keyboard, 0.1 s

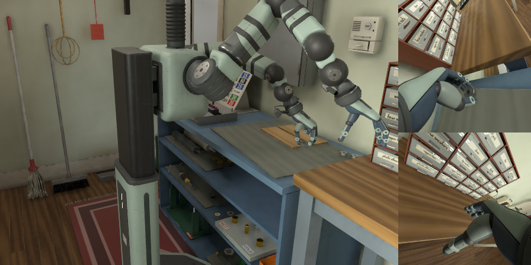R 433 319 855, 0 100 0, 98 0 -19, 81, tips 13 -10 103, 18 89 104, 3 90 105, -11 90 102. L 391 453 1173, 0 100 2, -91 -1 42, 20, tips 13 -20 104, 21 -53 106, 5 -53 105, -8 -36 47. Base. Camera 566, 0 33 94, 100 -1 0

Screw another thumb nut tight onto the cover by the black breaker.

R> d1 f1 s1 L> s1 x14 B 0 6 0.0
